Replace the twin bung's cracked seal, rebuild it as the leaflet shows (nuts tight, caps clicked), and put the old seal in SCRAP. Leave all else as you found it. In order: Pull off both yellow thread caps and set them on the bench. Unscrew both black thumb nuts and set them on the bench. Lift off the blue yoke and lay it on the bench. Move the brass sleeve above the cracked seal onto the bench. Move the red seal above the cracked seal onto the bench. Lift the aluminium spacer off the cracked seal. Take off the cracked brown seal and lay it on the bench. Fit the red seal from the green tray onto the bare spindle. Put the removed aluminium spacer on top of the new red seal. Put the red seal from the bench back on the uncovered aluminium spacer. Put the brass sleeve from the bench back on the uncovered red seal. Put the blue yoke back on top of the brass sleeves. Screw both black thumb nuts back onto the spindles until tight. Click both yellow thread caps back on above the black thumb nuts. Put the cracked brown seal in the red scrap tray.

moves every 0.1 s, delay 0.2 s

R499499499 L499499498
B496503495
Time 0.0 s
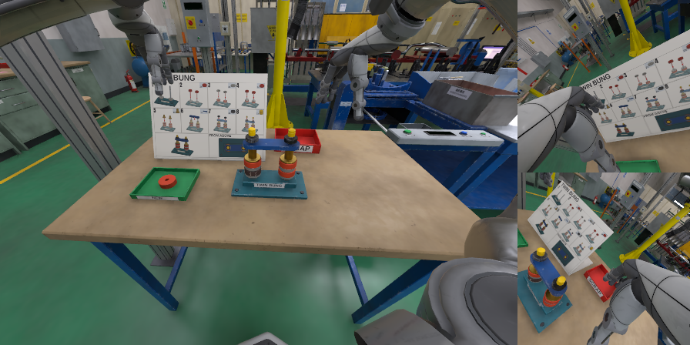C539 R549532353500600500469500595103t509490633i525612635m507613635r489613631e631523311 L444524373500600500531500405104t509510633i525388635m506387635r489387631e393511290

B486509483
B474518469
B464526457
L499496494 B458531448
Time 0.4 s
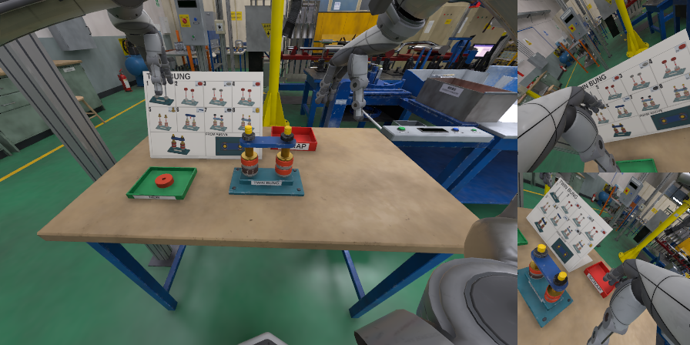C539 R549532353500600499469501595103t509490633i525612635m507613635r489613631e630522313 L444525372500600499531499405104t509510633i525388635m506387635r489387631e392510289

B456532445
B459530449
B466524458
B477517471
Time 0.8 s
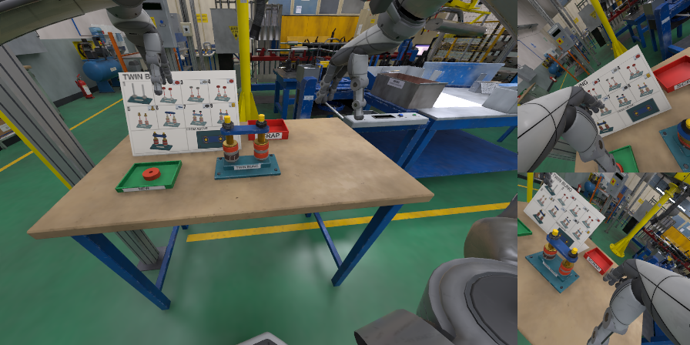C539 R549531353500600500469500595103t509490633i525612635m507613635r489613631e630523312 L444524373500600500531500405104t509510633i525388635m506387635r489387631e393511291

B489508486
hold
hold
R501499498
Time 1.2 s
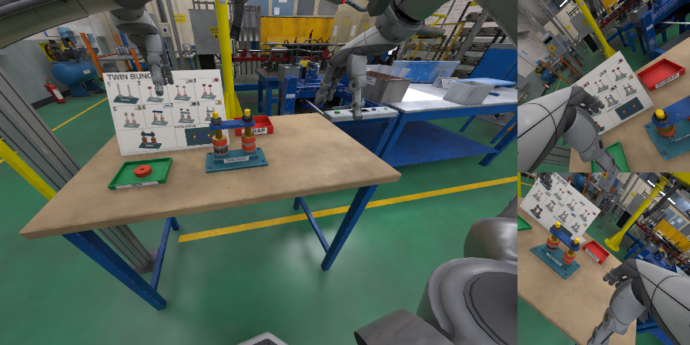C539 R549532354500600500469500595103t509490633i525612635m507613635r489613631e631523312 L444525373500600500531500405104t509510633i525388635m506387635r489387631e393511291

hold
hold
hold
hold
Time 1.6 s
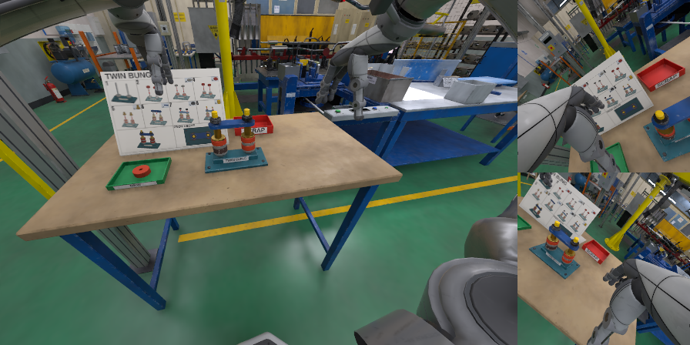C539 R549532353500600500469500595103t509490633i525612635m507613635r489613631e631523311 L444524372500600500531500405104t509510633i525388635m506387635r489387631e393511291

hold
hold
hold
Li499500500m500505500r500501500
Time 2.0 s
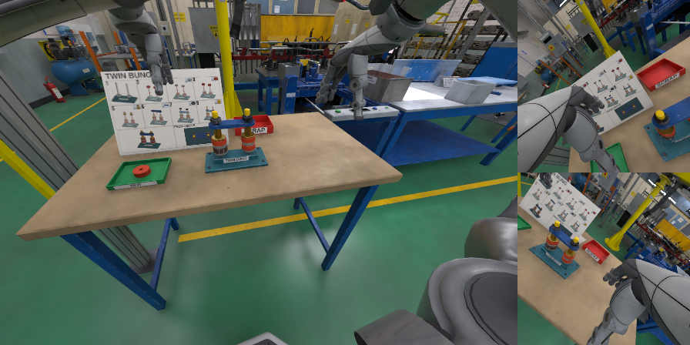C539 R549532353500600500469500595103t509490633i525612635m507613635r489613631e631523311 L444524373500600500531500405104t509510633i525388635m506387635r489387631e393511290

Li496500500m499530495r499519501
Li494500500m499557473r499551488
Li493500500m500556455r500566456
Lm501533453r501547446
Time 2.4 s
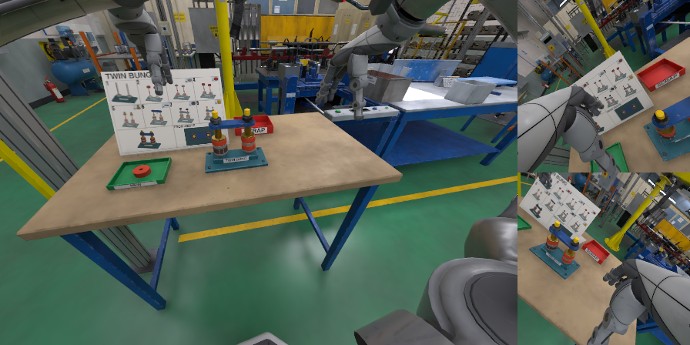C539 R549532353500600500469500595103t509490633i525612635m507613635r489613631e631523311 L444524373500600500531500405096t509510633i522387635m506407633r488398632e393510290

Lm501510476r502519458
Lm501503492
Lm500500495r501501493
Lm500500495r500499495
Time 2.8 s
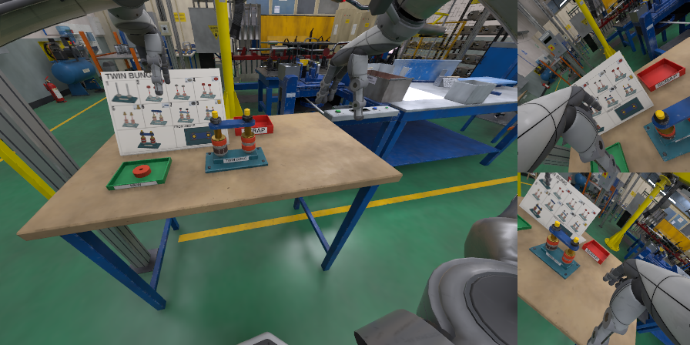C539 R549532353500600500469500595103t509490633i525612635m507613635r489613631e631523311 L444524373500600500531500405073t509510633i517388634m507453585r489457578e393510290

Ri499500500m500497500
Ri497500500m499479497r499486501
Ri494500500m499449481r499458493
Ri493500499m500441454r500435464
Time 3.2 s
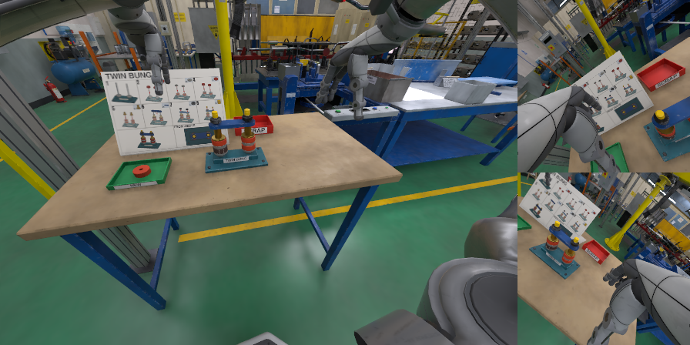C539 R549532353500600500469500595103t509490633i524612635m507611635r489613631e631523311 L444524373500600500531500405073t509510633i517388634m507453580r489457572e393511290

Rm501459451r501448445
Rm501485466r502474453
hold
Rm500500496r501499493
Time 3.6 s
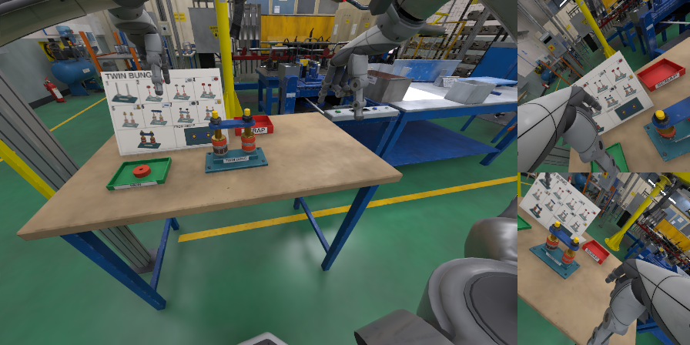C539 R549532353500600500469500595074t509490633i517612634m506548588r488544588e631523311 L444524373500600500531500405073t509510633i517388634m507453580r489457572e393511290

Rr500501495
Rr500501496
R494500502500499500500t501505501i500491502 L504502500500503500500t501495501i500508502
R484502508500497500500t501508501i499488502 L513508504500510500500t501492501i499511502
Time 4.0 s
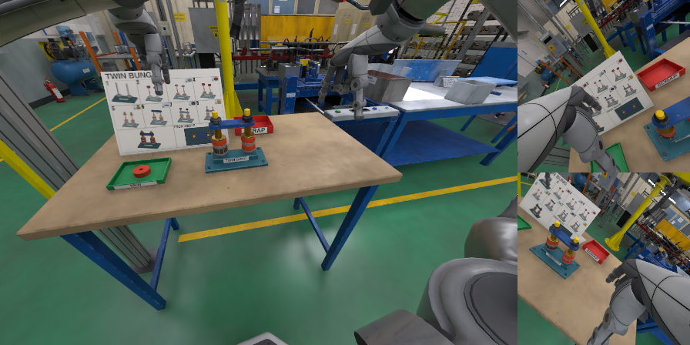C539 R549532353500600500469500595073t509490633i517612634m506547581r489544572e631523311 L444524373500600500531500405073t509510633i517388634m507453580r489457572e393511290

R474504516500495500500t502511500i500486501 L520514508500516500500t502489501i500513501
R466505521501493500500t502511500i500488499 L522516509500518500500t502489500i500511500
R461505523501492500500t502510499i500490495 L522515508500519499500t502491500i500509497
R460506523501492500500t502509496i500491492 L523514507501519499500t502491496i500509493
